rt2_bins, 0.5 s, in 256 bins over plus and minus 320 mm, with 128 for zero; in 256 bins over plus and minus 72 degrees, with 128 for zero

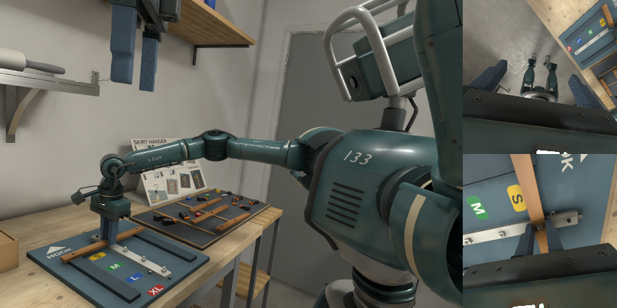R 608 -260 38, 0 0 -100, 83 -56 0, 21. L 468 112 454, 0 0 -100, 0 -100 0, 110. Base. Camera 375 473 425, -11 -98 -15, -99 9 13

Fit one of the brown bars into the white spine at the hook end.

0 128 128 128 128 128 128 172 128 128 128 128 128 128 0 128 128 128
